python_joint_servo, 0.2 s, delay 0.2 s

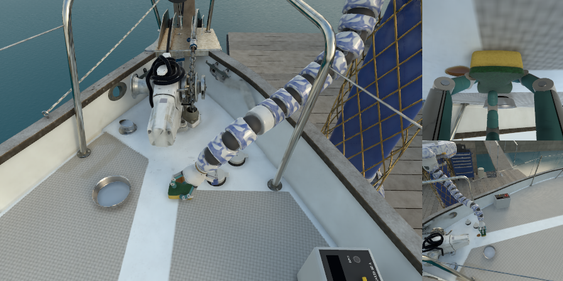R joints -22 15 16 10 -4 -22 -9, 931 -347 626, 39 -40 -83, 91 30 28, 42, tips 0 -28 147, 27 21 148, -21 12 146. Torso joints 498. Camera 1273 184 1497, -50 -51 -70, -72 69 0
arm.servo_j([-0.385, 0.267, 0.272, 0.166, -0.078, -0.377, -0.165])
arm.gripper.move(0.042)
arm.move_thumb(0.000, -0.028, 0.147)
arm.move_index(0.027, 0.021, 0.148)
arm.move_middle(-0.021, 0.012, 0.146)
torso.move(0.498)

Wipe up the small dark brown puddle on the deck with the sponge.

arm.servo_j([-0.346, 0.231, 0.281, 0.210, -0.018, -0.400, -0.179])
arm.gripper.move(0.027)
arm.move_thumb(0.000, -0.024, 0.146)
arm.move_index(0.024, 0.013, 0.146)
arm.move_middle(-0.021, 0.013, 0.146)
